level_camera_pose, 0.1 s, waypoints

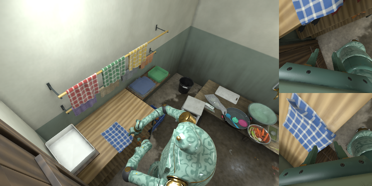R -17 1378 627, -35 94 -4, 91 35 23, 53. L 40 1394 453, -32 95 -1, 92 32 24, 44. Base. Camera 2275, 3 76 65, 100 -4 0
R496844407465594496591535523053 L510849363468595499592532524044 B500500500

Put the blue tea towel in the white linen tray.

R497845406462592498591538515053 L508849363463593500592536516044 B500501500
